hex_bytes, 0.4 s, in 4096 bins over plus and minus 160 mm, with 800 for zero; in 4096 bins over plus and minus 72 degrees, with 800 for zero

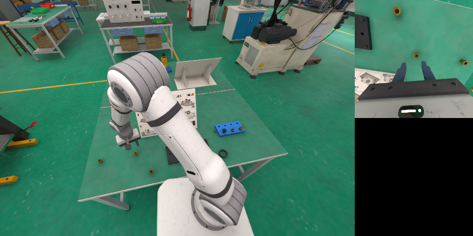R -257 677 359, 0 100 1, -89 0 -45, 41. Base. Camera 1601, 0 76 65, 100 0 0

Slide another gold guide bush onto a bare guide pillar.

6C9C9A8A9800800800A14800800800
